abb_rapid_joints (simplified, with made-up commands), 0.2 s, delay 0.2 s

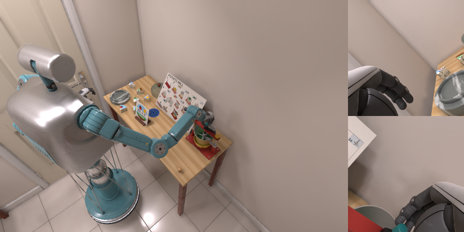R joints 28 47 -3 76 29 -66 20, 528 -569 240, 5 -7 -100, 89 -46 7, 12, tips 15 33 124, 24 61 126, 7 59 125. L joints -32 15 7 126 -6 -29 25, 361 329 160, 48 7 -88, -87 -13 -48, 41, tips 15 -19 125, 24 -75 125, 7 -75 126. Torso joints 452. Base. Camera -248 -805 1211, 56 35 -75, 53 -85 0
T_ROB_R: MoveAbsJ [28.1,47.1,-2.9,76.1,28.9,-65.6,19.8], v10, fine, tool0;
T_ROB_R: g_MoveTo 12.0;
T_ROB_R: Set_thumb [14.9,33.0,124.0];
T_ROB_R: Set_index [23.9,60.8,125.6];
T_ROB_R: Set_middle [6.8,59.2,125.1];
T_ROB_L: MoveAbsJ [-31.5,15.1,7.3,125.8,-5.9,-29.1,24.7], v10, fine, tool0;
T_ROB_L: g_MoveTo 41.0;
T_ROB_L: Set_thumb [14.9,-18.7,124.6];
T_ROB_L: Set_index [23.5,-74.7,125.2];
T_ROB_L: Set_middle [6.6,-74.8,125.5];
Set_torso [452.1];
Set_base [0.0,0.0,0.0];

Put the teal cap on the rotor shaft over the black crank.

T_ROB_R: MoveAbsJ [28.3,46.4,-3.5,74.5,28.4,-64.6,19.5], v40, fine, tool0;
T_ROB_R: g_MoveTo 0.0;
T_ROB_R: Set_thumb [16.0,39.3,122.4];
T_ROB_R: Set_index [23.2,57.3,124.4];
T_ROB_R: Set_middle [6.8,58.0,124.8];
T_ROB_L: g_MoveTo 40.9;
T_ROB_L: Set_thumb [14.8,-18.9,124.6];
T_ROB_L: Set_index [23.5,-74.3,125.1];
Set_base [0.0,-0.2,0.0];
